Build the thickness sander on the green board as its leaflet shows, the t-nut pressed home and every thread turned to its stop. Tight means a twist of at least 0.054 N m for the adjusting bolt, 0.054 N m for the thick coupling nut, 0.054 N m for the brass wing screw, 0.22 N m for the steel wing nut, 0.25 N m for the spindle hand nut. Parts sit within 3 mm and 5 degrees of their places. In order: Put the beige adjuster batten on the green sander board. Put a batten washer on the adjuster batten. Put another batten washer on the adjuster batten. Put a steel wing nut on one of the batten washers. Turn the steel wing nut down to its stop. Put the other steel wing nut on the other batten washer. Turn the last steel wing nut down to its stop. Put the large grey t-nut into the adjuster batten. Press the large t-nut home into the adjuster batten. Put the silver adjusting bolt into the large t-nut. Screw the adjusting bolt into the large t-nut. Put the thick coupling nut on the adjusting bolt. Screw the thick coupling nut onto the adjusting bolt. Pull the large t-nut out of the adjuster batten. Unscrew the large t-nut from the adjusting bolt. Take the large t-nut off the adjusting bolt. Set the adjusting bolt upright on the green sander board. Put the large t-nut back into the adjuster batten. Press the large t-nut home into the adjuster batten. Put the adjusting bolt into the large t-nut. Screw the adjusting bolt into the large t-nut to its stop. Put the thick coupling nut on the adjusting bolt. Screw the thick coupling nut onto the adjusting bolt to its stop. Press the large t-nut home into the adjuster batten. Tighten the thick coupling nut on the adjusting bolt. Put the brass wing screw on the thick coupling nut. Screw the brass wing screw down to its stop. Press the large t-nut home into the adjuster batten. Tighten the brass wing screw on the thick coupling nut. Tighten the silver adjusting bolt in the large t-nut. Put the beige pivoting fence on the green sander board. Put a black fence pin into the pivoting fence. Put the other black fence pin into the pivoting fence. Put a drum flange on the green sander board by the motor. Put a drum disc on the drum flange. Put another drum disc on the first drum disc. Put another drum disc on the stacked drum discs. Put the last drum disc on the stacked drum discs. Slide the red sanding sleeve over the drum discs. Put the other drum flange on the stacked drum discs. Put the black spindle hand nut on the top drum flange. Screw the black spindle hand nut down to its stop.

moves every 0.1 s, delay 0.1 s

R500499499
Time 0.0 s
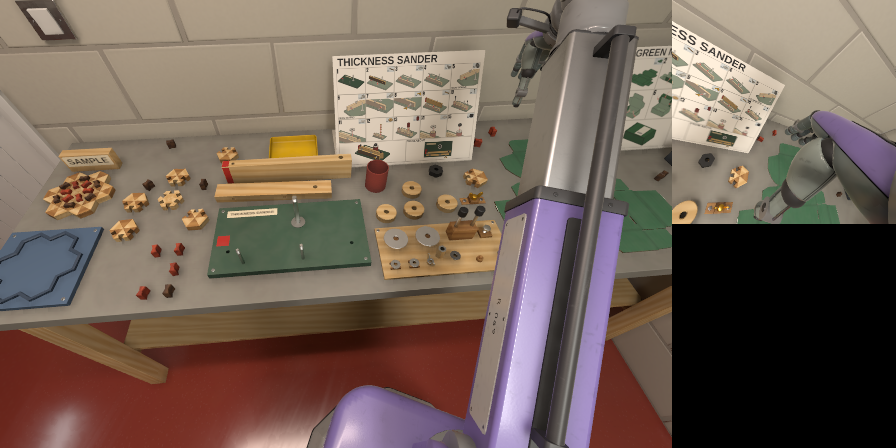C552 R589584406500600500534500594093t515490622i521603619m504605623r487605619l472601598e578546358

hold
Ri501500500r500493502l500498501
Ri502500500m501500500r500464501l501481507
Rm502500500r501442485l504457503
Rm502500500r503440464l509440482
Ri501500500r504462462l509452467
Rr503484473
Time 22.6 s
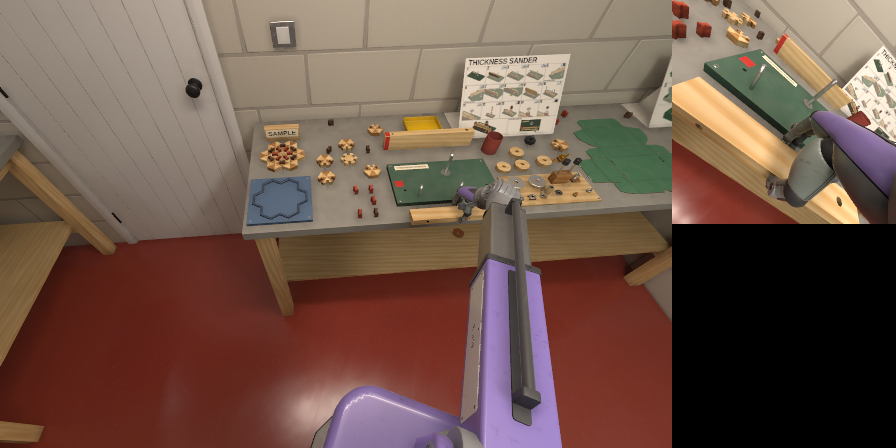C552 R596699415500600500491500600042t515518622i523576623m506576623r492528564l483531557e593644364

hold
hold
R499498499
hold
R499498498
hold
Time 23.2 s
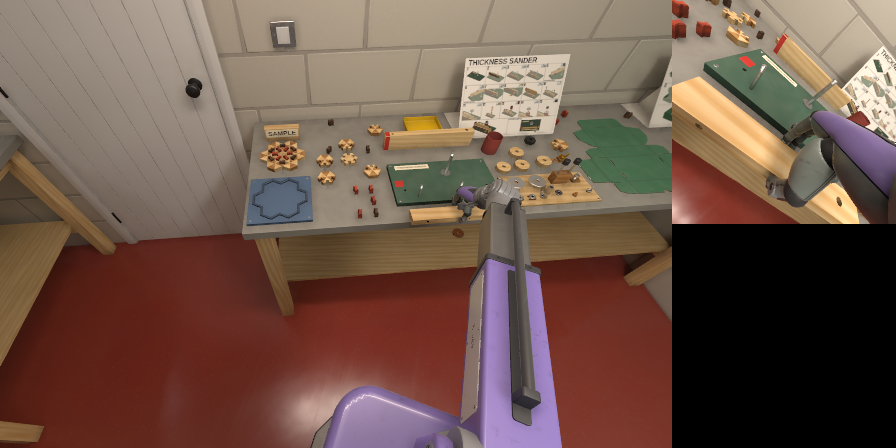C552 R596699415501600500492500600042t515518622i523576623m506576623r492528564l483531557e593644364

hold
hold
R500501499
R500503499
R501504499
R501503499
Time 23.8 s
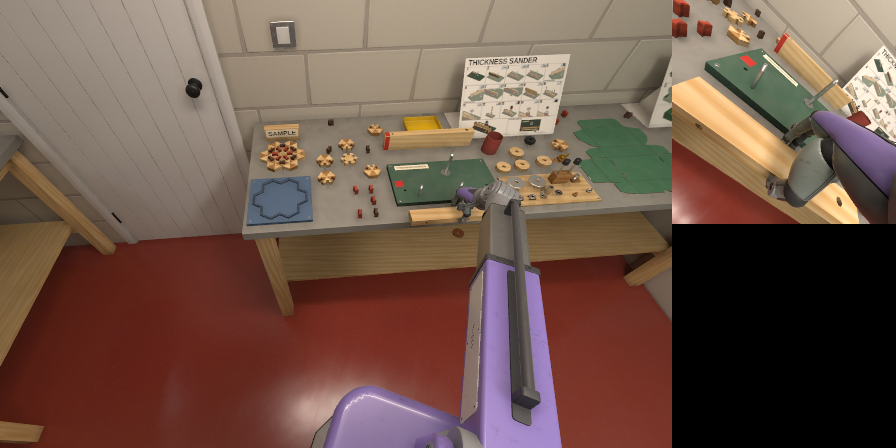C552 R596700414501600500492500600042t515518622i523576623m506576623r492528564l483531557e593644364

R500501499499500500500
hold
R500499499
hold
hold
R500500499t501511498i500495500m500494499
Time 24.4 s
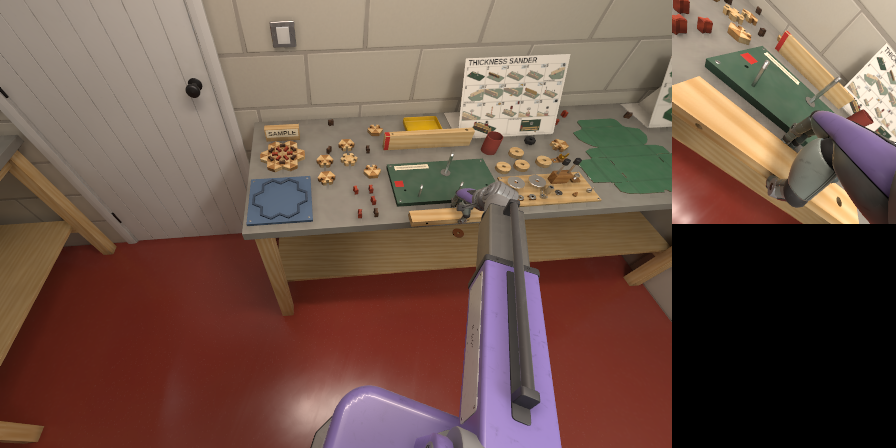C552 R596701414501600499492501600042t515518622i523576623m506576623r492528564l483531557e593645365

Rt499500500i500499500m500499500r500501500
Rt500499500i500501500m500501500r500500499
Rr500499500
Rt501500500i500501500m500501500r500499500
Rt500499500i500501500m500501500
Rt500495500i500505500m500505500r500501500
Rt500495500i500505500m500505500r500500503l499501504
Rt500497500r499502507l499500506
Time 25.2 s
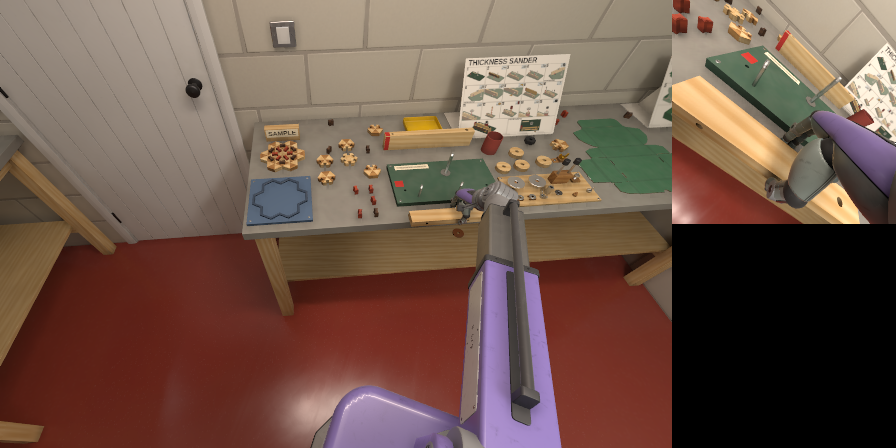C552 R596701414501600499492501600049t515515622i523579623m506579623r492528565l483531557e593645365

Ri501501500r499501507l500500510
Rr499502508l500501507
Rr500501503
Rr500501503l500501502
Rr500501503l500500502
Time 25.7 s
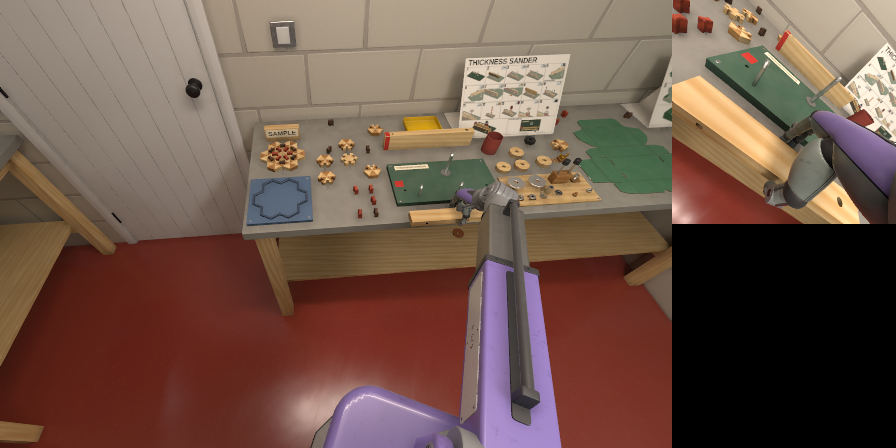C552 R596701414501600499492501600056t515512622i524583623m506583623r492531576l482532567e593645365

Rl500500502
R501497499t500502500i500501500m500498500l500500503
R501486499t500505500i500498500m500495500
R500476498502500501500m500495500
R500476494509500501500m500496500
R500484489517500502500i500498500
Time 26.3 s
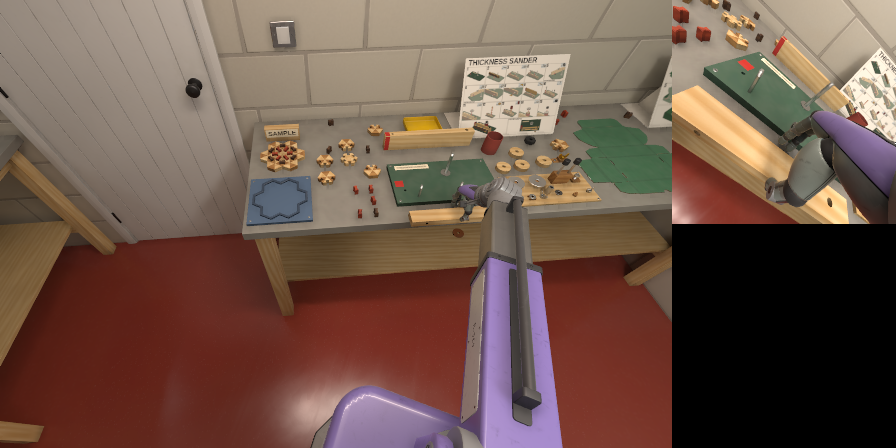C552 R596695414500600501492499600049t515516622i524581623m506579623r491531578l482532570e593641364

R501494485526500503500t500501500i500498500
R501502482532500504500t500501500i500498500
R502507481533500503500i500497500
R503510482532500503500t500499500i500502500m500499500
R503512483532500503500t501508499i499498500m500495499r500500498l501500499
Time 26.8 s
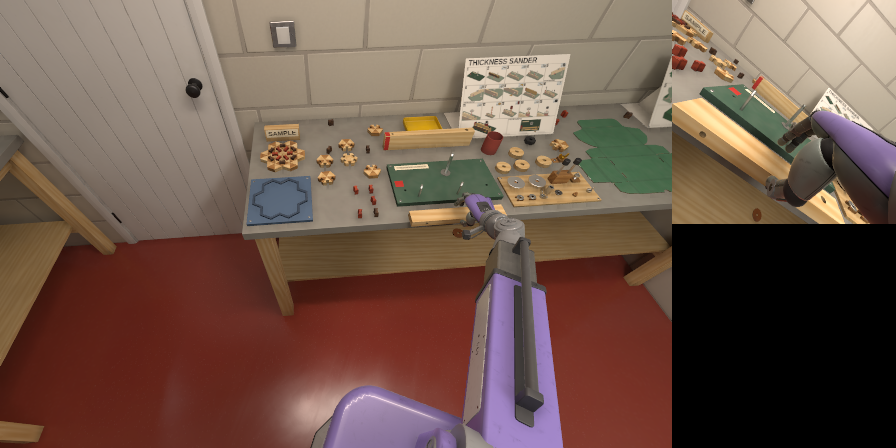C552 R596694409496589546492454588045t515518622i524578623m506577623r491531578l482532570e593652342

R503512483534501504500t500499500i500499500m500500499r500500499l500500501
R503513483536501504500t501507499i500494500m500497499r500500498l501500499
R504514484537501503500t500497501i500499500m500503501r499500500l500500501
R504516485539501503500t500498500m500502501r500500501
R503516488539501504500
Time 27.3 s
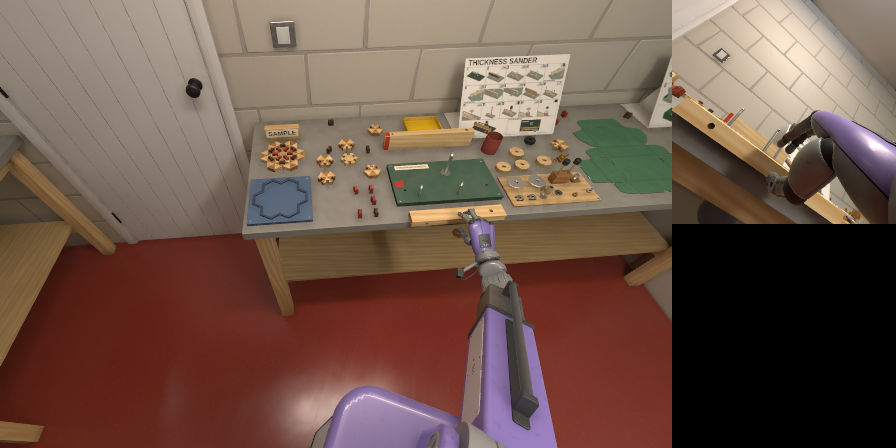C552 R597698402492547588496412547040t515521622i524576623m506576623r491531578l482532570e595681328

R502516493536500504500
R500513502528500503500r500500499
R499509507519500502500
R499504506
hold
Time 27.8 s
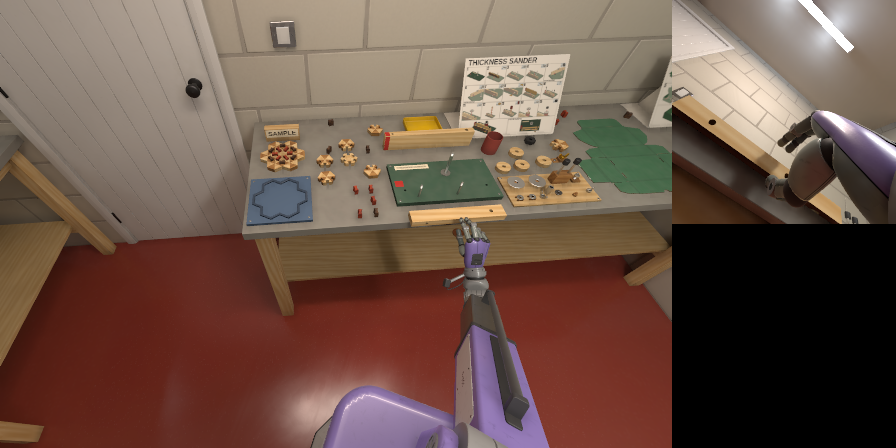C552 R597702402492501600500400501043t515518622i523577623m506577623r491531578l482532570e596712335

R500500499
hold
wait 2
R500499504501500500500t500503500i500494500m500496500
R500500508t500505500i500492500m500494500
R500500511i500492500
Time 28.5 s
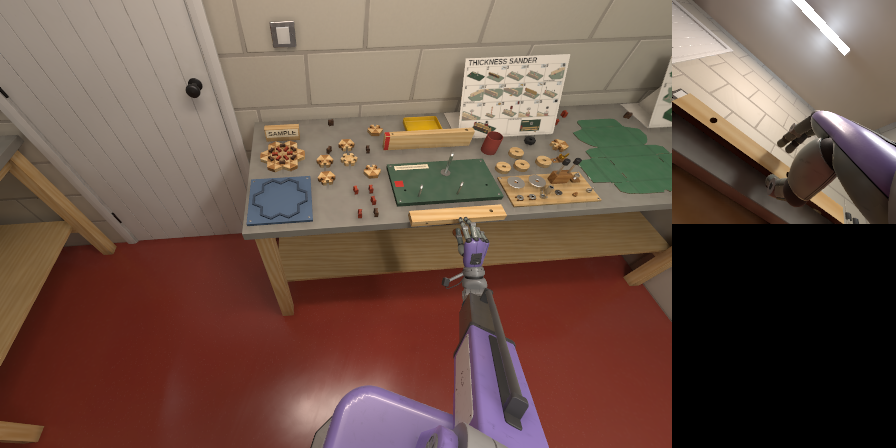C552 R597703403492500600500400500039t515520622i523574623m506575623r491531578l482532570e596714337

R499500511500499500500t500504500i500492500m500494500
R499499510t500503500i500492499m500494500
R500499508t500503500i500492499m500494500
R500499504t500504500i500498500m500494500
Rt500504500m500494500
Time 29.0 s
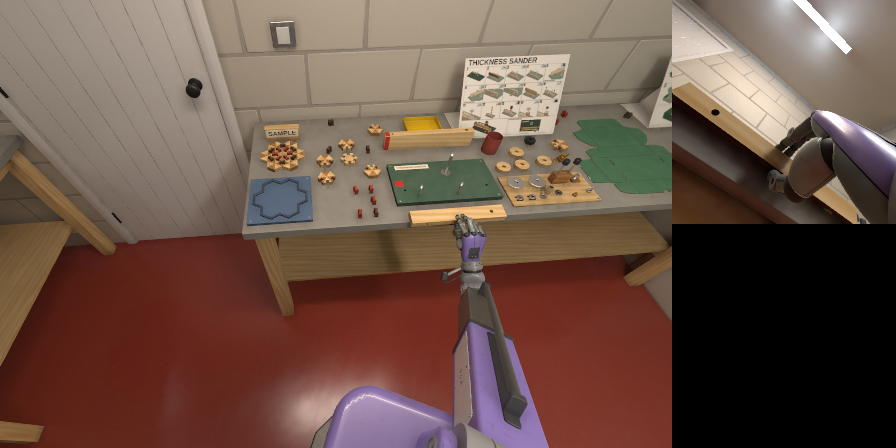C552 R597703408491499600500400499024t515525622i524564623m506566623r491531578l482532570e596715342

Rt500504500m500499500
Rt500505500m500500499
Rt500506499i499494499m500494498
Rt501516494i499488497m499487495r500499496l501500497
Rt503526489i498483496m499482493l502499496
